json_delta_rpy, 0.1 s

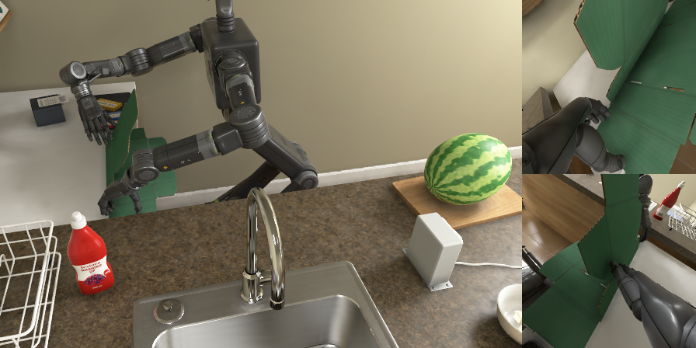R 483 62 911, -22 -16 -96, -20 97 -12, 29, tips 54 105 74, 27 144 97, 4 154 102, -18 145 97, -40 123 86. L 423 480 856, 1 0 -100, -89 45 -1, 72, tips 15 -2 124, 21 -90 125, 4 -88 124, -12 -91 121, -27 -92 108. Base. Camera 275 1569 1740, -20 -78 -59, -97 24 2

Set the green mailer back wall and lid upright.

{"right": {"position": {"x": -7.7, "y": -0.4, "z": -1.0}, "rotation": {"roll": -2.9, "pitch": 1.5, "yaw": -1.3}, "thumb": {"thumb_x": 1.1, "thumb_y": -1.2, "thumb_z": 1.1}}, "left": {"grip": 0.59}}
